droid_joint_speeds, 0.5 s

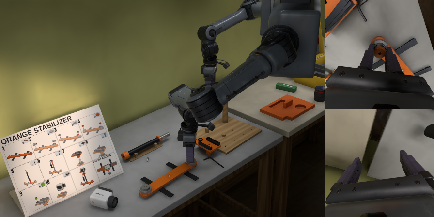R joints 71 60 -90 112 -77 -15 140, 395 -309 104, 0 0 -100, 0 100 0, 94. L joints 65 54 -94 113 -72 -23 157, 362 256 51, 0 0 -100, -18 98 0, 29. Torso joints 518. Base. Camera -32 1708 1049, 29 -84 -46, -95 -30 -6

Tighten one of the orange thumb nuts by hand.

[0.00, 0.00, 0.00, 0.00, 0.00, 0.00, 0.00, 0.00, 0.02, 0.00, -0.02, 0.00, 0.01, 0.01, -0.38, 1.00, 0.000, 0.000, 0.000, 0.000]
